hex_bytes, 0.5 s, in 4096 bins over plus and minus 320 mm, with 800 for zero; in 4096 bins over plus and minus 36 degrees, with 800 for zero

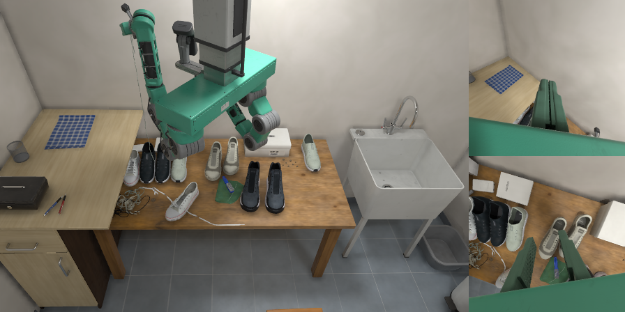R -110 1183 1692, -19 94 29, 83 0 55, 39. L -450 614 1476, -48 44 76, 84 0 54, 0. Base. Camera 2363, 2 68 73, 100 -3 0

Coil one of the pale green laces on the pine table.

800800800800800800A0F800800800800800800FFF6D3732805
